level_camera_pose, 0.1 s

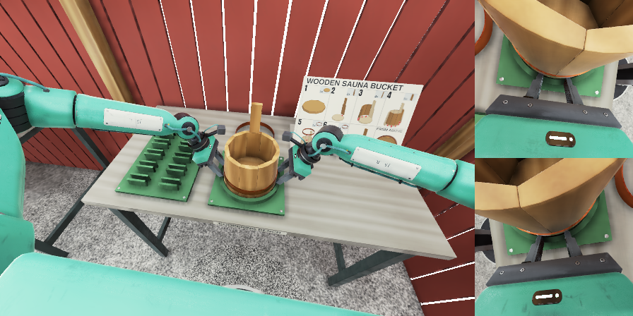R 153 536 402, -48 87 7, 15 1 99, 44. L -59 535 435, 48 87 -8, -16 0 -99, 44. Base. Camera 1388, 0 74 67, 100 0 0
R538634351452587507515501599044 L485634359548587492484500401044 B500500500

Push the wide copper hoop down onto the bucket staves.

R538633351451587507516501599044 L486633359549587492484500401044
